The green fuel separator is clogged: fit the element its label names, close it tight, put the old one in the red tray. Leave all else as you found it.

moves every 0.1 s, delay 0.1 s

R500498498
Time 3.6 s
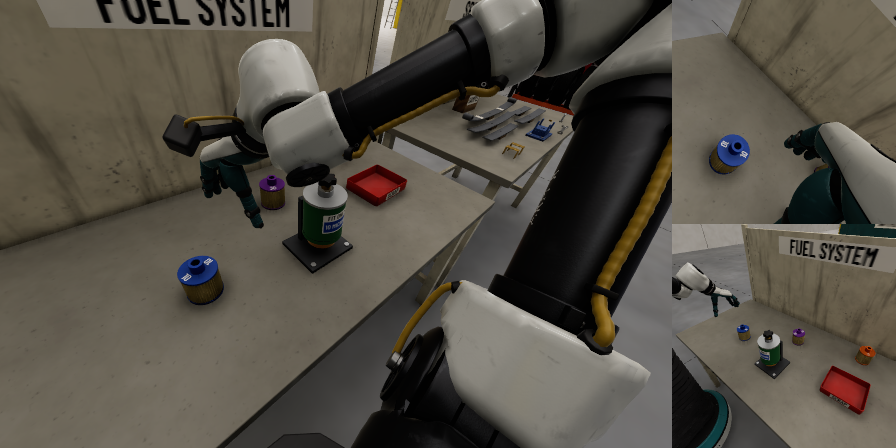C541 R465568337500600500420500560096t515488623i521606624m504606625r487607622l472604602e560490307

hold
Ri501500500r500489501l500498501
R499498499i502500500m501500500r500458494l502476507
Ri502500500m502500500r502437467l506446496
Rm502500500r503450448l507440468
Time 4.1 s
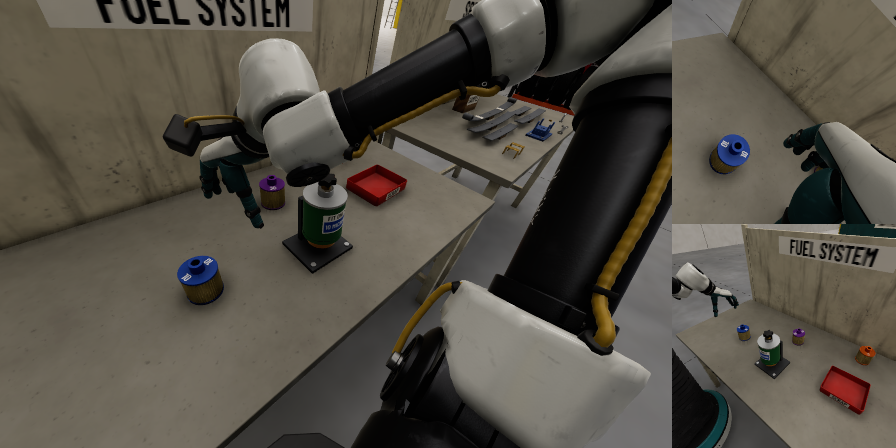C541 R465568337500600500420500560096t515488623i523605624m505606625r487576620l473588608e560490307

Rl505463455
Rl501489465
Rl500500486
Rr500501495l500501494
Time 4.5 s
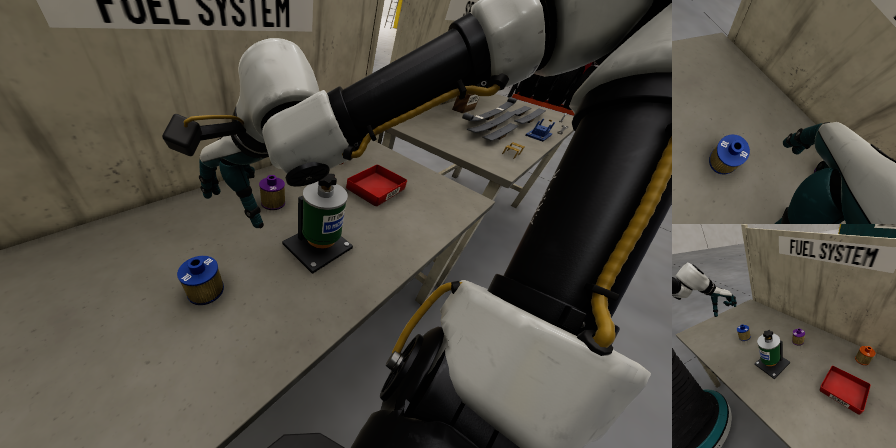C541 R465568337500600500420500560096t515488623i523606624m506606625r490539571l478538563e559490307

R500499498
Rr500500498
Rr500500499e503504509
R499499499e503503512
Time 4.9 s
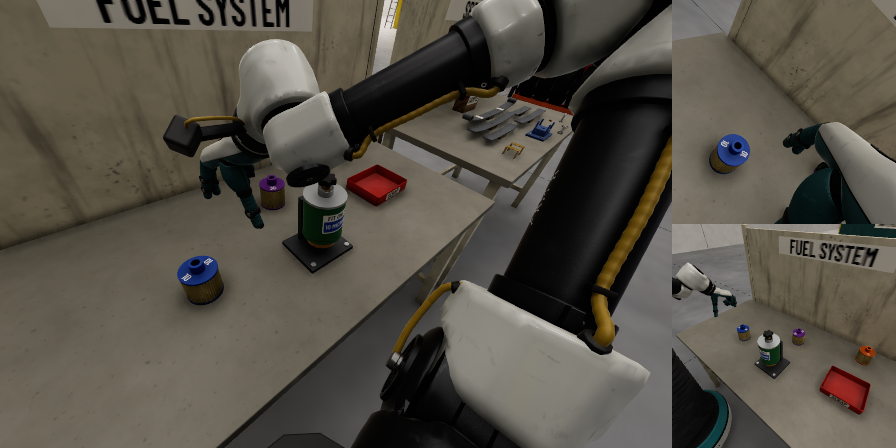C541 R465568337500600500420500560096t515488623i523606624m506606625r490540567l479539560e560490307

Re503502515
Re503503517
Re504502517
Re503502518
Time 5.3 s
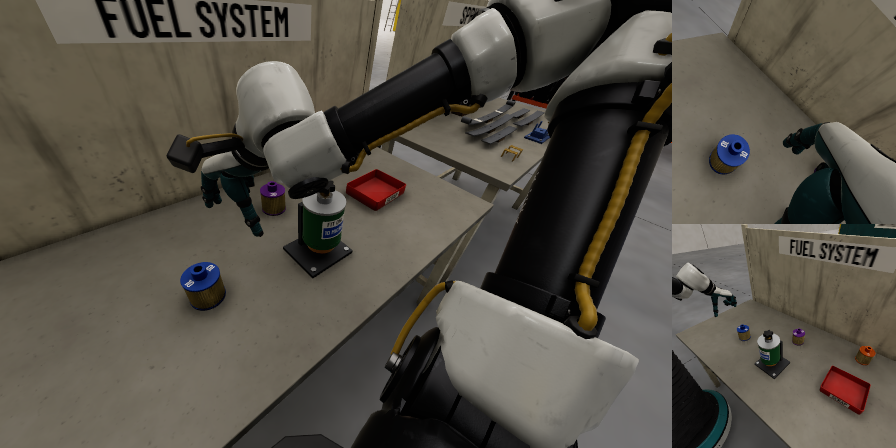C540 R463573338500600500420500560096t515488623i523606624m506606625r490540566l479539560e558495312

Re502501519
Re502500519
Re501499518
R499500498e500499517
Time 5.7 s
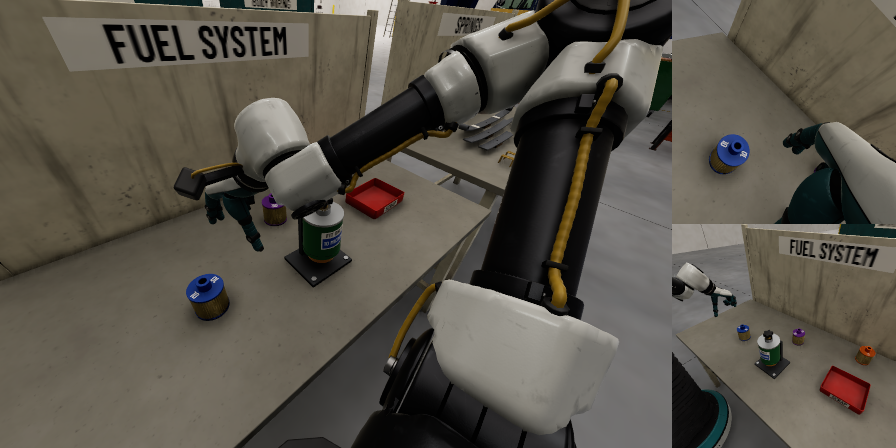C539 R460581340500600500420500560096t515488623i523606624m506606625r490540566l479539560e555502322

Re500498516
Re499497515
Re499496514
Re498495513
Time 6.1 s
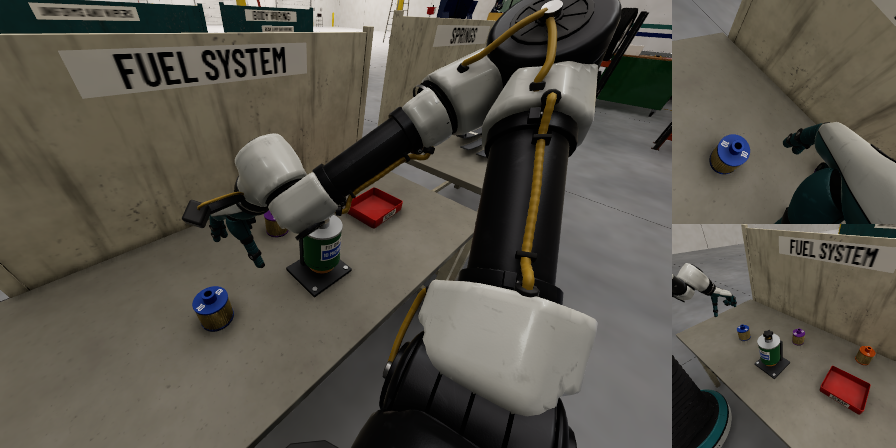C538 R457589342500600500420500560096t515488623i523606624m506606625r490540566l479539560e552507327

Re497494512
Re497493511
Re496492510
Re495491509
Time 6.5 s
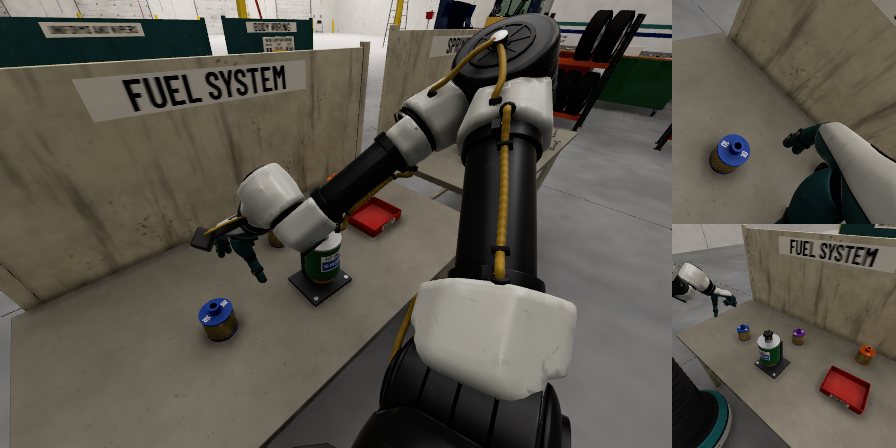C538 R455600344500600500420500560096t515488623i523606624m506606625r490540566l479539560e546512334

Re495491509
Re495491508
R500498498e495491508
Re493489507
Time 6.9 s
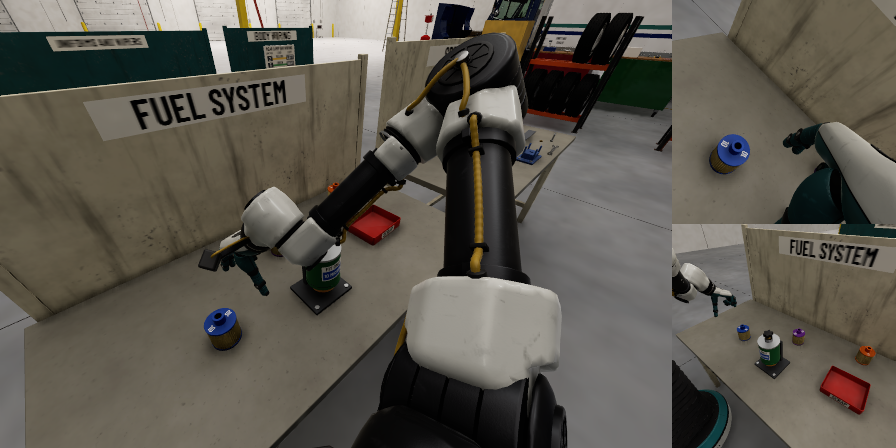C537 R454607345500600500420500560096t515488623i523606624m506606625r490540566l479539560e542516337

Re492488507
Re490488507
R499499499e491489506
Re493491505
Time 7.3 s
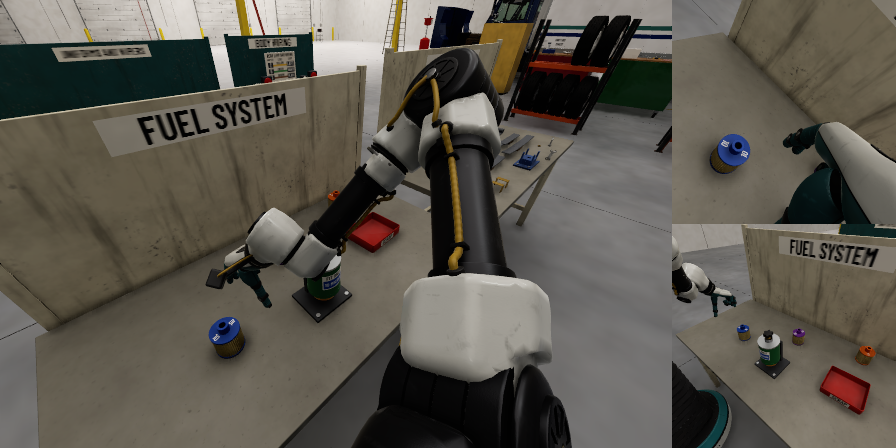C537 R452617345500600500420500560096t515488623i523606624m506606625r490540566l479539560e536519340

Re495495504
Re497497503
Re499498502
hold
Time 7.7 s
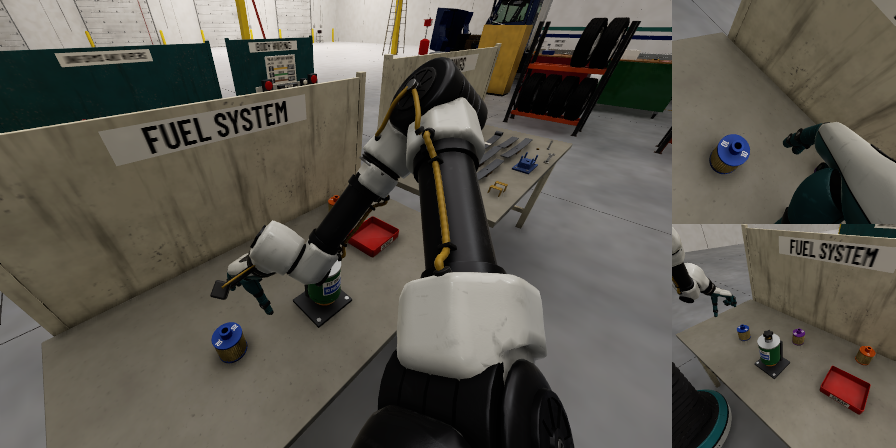C537 R452622346500600500420500560096t515488623i523606624m506606625r490540566l479539560e533521342

Re502500501
hold
hold
hold
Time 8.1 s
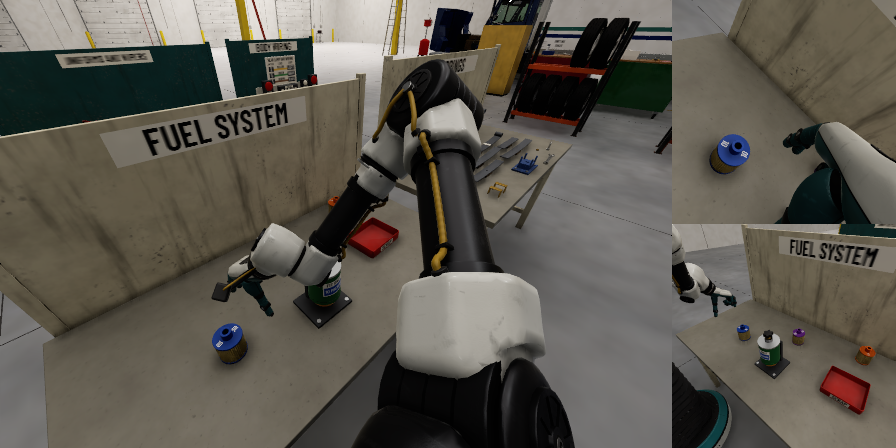C537 R452623346500600500420500560096t515488623i523606624m506606625r490540566l479539560e532522342

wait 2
B500499500
B499497502
B497493505
B495489508
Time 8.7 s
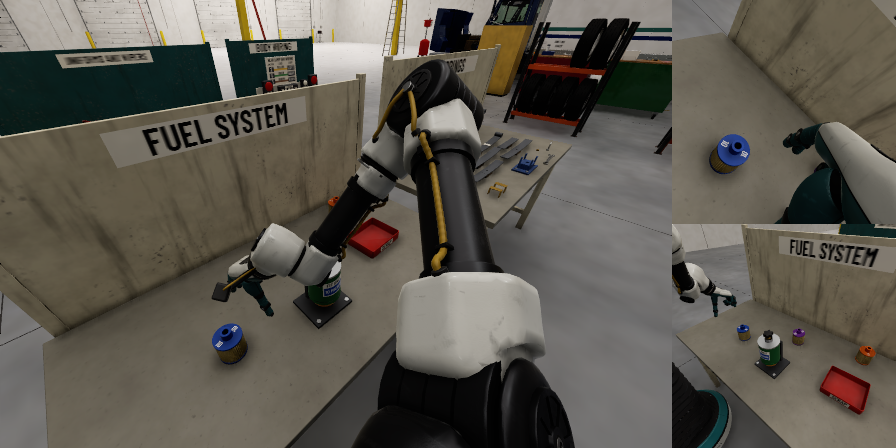C537 R452623346500600500420500560096t515488623i523606624m506606625r490540566l479539560e533522342

B493485511
B491481513
B490477515
B489473518
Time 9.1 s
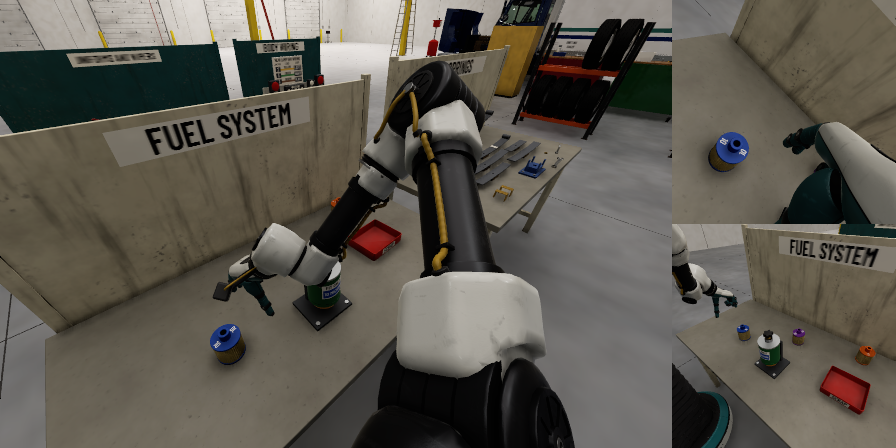C537 R453623346500600500420500560096t515488623i523606624m506606625r490540566l479539560e533522342

B487470520
B486467522
B485465524
B485463525
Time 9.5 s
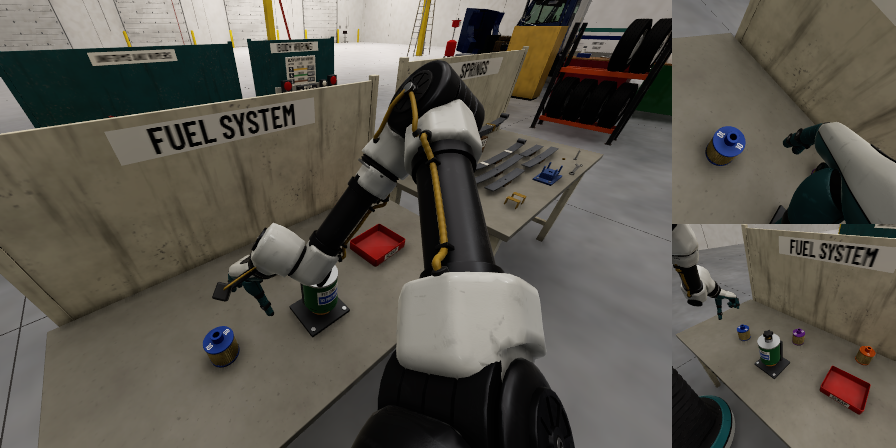C537 R452623346500600500420500560096t515488623i523606624m506606625r490540566l479539560e534522344

B484461526
R499498498 B483459528
B482458529
B482458529
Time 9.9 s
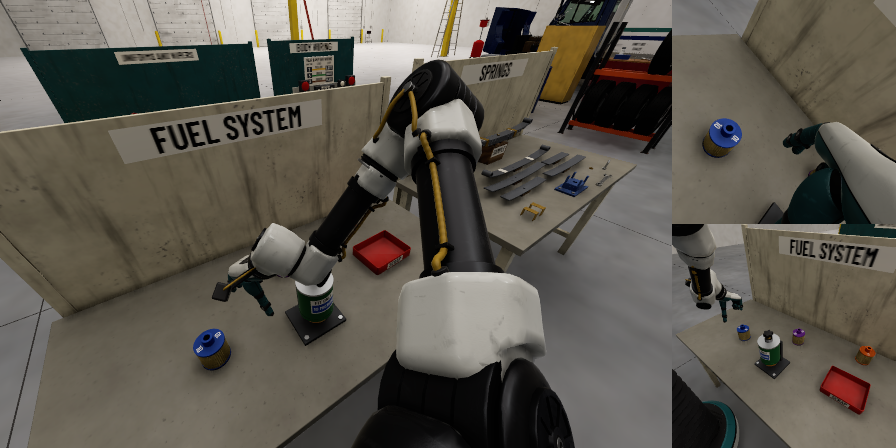C537 R452623346500600500420500560096t515488623i523606624m506606625r490540566l479539560e533522344

B482457529
B482457528
B482457529
B483458528
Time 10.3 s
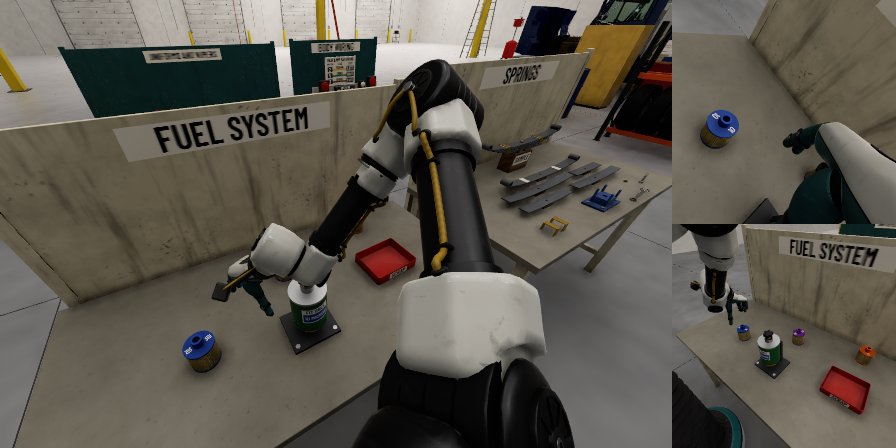C537 R452622346500600500420500560096t515488623i523606624m506606625r490540566l479539560e533521344

B483459528
B484461526
B485464525
B486466523
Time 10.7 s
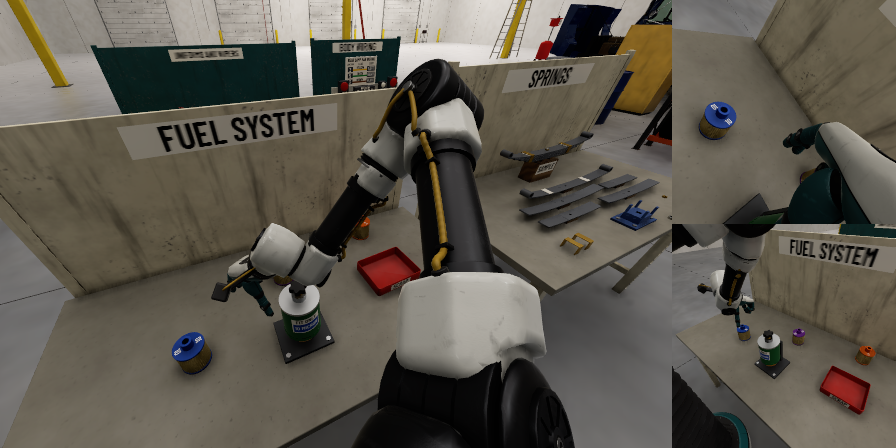C537 R452622345500600500420500560096t515488623i523606624m506606625r490540566l479539560e532521343

B486469521
B487472519
B489475517
B491478515
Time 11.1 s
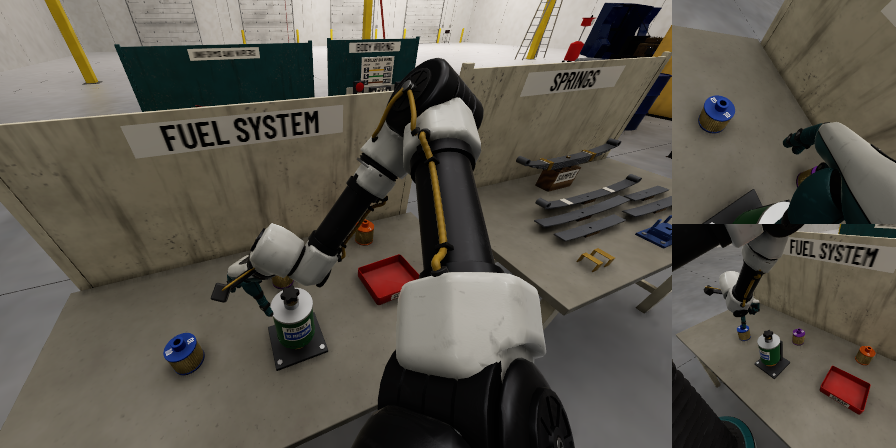C537 R452622345500600500420500560096t515488623i523606624m506606625r490540566l479539560e532521343

B492482513
B494485510
B496490507
B498494504
